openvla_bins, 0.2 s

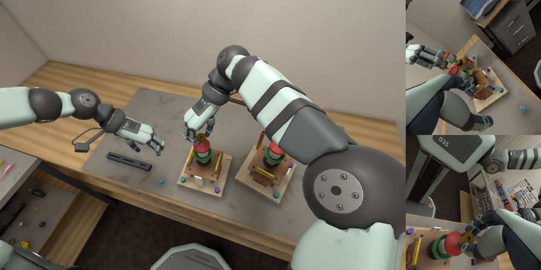R -4 5 502, 5 56 83, -85 45 -25, 19, tips 13 23 104, 21 54 105, 5 55 105, -8 36 47. L -159 44 550, 7 55 83, -99 -6 13, 51, tips 13 -8 105, 20 -71 106, 5 -71 105, -8 -34 56. Base. Camera 675, -7 -55 -83

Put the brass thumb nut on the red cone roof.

128 128 129 128 128 128 14 128 130 127 127 127 127 128 127 128 128 128 128 128 128 128 128 128 128 158 128 128 128 128 128 128 128 128 128 128 128 128 128 128 128
